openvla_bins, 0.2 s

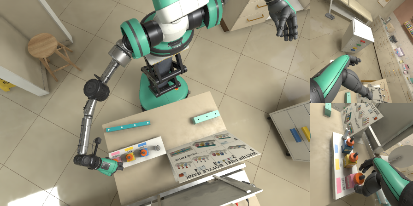R -222 333 932, 1 27 96, 93 35 -11, 46, tips 15 16 124, 23 77 125, 6 77 125, -10 40 66, -21 39 60. L 523 -270 663, 4 100 7, -88 7 -47, 96, tips 15 12 123, 21 -106 124, 4 -106 125, -13 -107 122, -28 -104 102. Base. Camera 1110, 0 -27 -96

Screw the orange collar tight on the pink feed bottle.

128 128 129 128 129 131 65 128 135 128 128 120 128 128 121 128 128 128 128 128 128 128 128 128 128 128 128 128 255 128 128 128 128 128 128 128 128 128 128 128 128 128 128 128 128 128 128
